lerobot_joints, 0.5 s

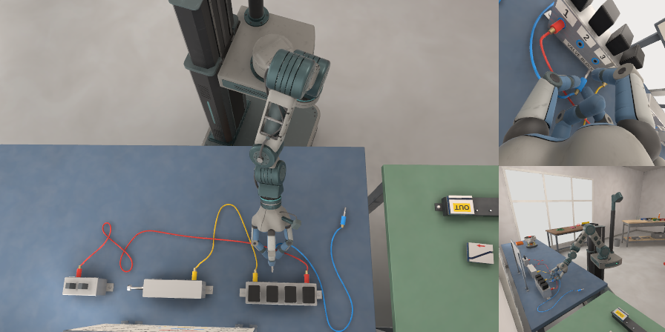R joints 35 60 25 124 -20 -17 68, 268 -605 49, 27 -73 -62, -94 -35 0, 9, tips 0 -17 158, 37 0 157, 0 11 156, 24 0 99. Torso joints 552. Base. Camera 307 -721 1292, -15 27 -95, 94 35 -5
{"j1.pos": 35.0, "j2.pos": 59.5, "j3.pos": 25.0, "j4.pos": 124.5, "j5.pos": -20.3, "j6.pos": -17.3, "j7.pos": 67.9, "grip.pos": 5, "thumb_x.pos": 0.0, "thumb_y.pos": -16.8, "thumb_z.pos": 157.9, "index_x.pos": 36.5, "index_y.pos": 0.0, "index_z.pos": 157.4, "middle_x.pos": 0.0, "middle_y.pos": 11.0, "middle_z.pos": 156.3, "ring_x.pos": 23.7, "ring_y.pos": 0.0, "ring_z.pos": 98.6, "t1.pos": 552.0, "forward.pos": 0.0, "left.pos": 0.0, "turn_left.pos": 0.0}

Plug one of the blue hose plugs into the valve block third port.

{"j1.pos": 35.5, "j2.pos": 57.0, "j3.pos": 27.5, "j4.pos": 119.5, "j5.pos": -18.5, "j6.pos": -15.5, "j7.pos": 70.5, "grip.pos": 0, "thumb_x.pos": 0.0, "thumb_y.pos": -14.1, "thumb_z.pos": 156.8, "index_x.pos": 36.6, "index_y.pos": 0.0, "index_z.pos": 158.0, "middle_x.pos": 0.0, "middle_y.pos": 7.3, "middle_z.pos": 153.9, "ring_x.pos": 23.7, "ring_y.pos": 0.0, "ring_z.pos": 99.4, "t1.pos": 552.0, "forward.pos": 0.0, "left.pos": 0.0, "turn_left.pos": 0.0}
